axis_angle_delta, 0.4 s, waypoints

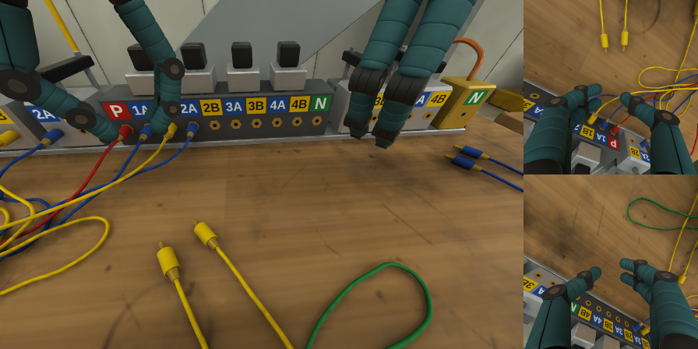R 354 -112 123, 0 -1 -100, -73 69 0, 26, tips 0 -22 145, 12 21 147, -12 21 146. L 356 125 120, 0 1 -100, -58 82 1, 25, tips 0 22 145, 12 -20 147, -12 -20 146. Base. Head 0 43. Camera 192 1 203, 73 0 -68, 0 -100 0

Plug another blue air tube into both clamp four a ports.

right position: -0.1 -0.1 0.0; rotation: 0.95 -0.32 0.00 0.1; gripper: 2.6; thumb: 0.0 0.0 0.1; index: 0.0 0.0 0.0; middle: 0.0 0.0 0.0
left position: -0.1 -0.1 0.0; rotation: 0.70 -0.72 -0.04 0.1; gripper: 2.5; thumb: 0.0 0.0 0.0; index: 0.0 0.0 0.0; middle: 0.0 0.0 0.0
base: -0.5 -6.1 -5.7
head: 0.1 -0.1
